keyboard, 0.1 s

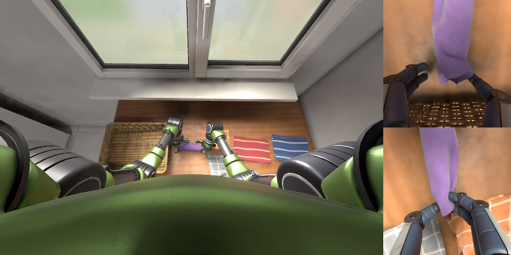R 83 980 227, -16 99 4, 16 -1 99, 0, tips 0 -7 144, 12 8 146, -12 7 145. L -87 988 253, 9 100 3, -18 4 -98, 74, tips 0 46 146, 12 -45 147, -12 -45 147. Base. Head 0 69. Camera 1016, 0 93 36, 100 0 0

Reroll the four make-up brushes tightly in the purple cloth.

R> a1 f1 L> d2 f1
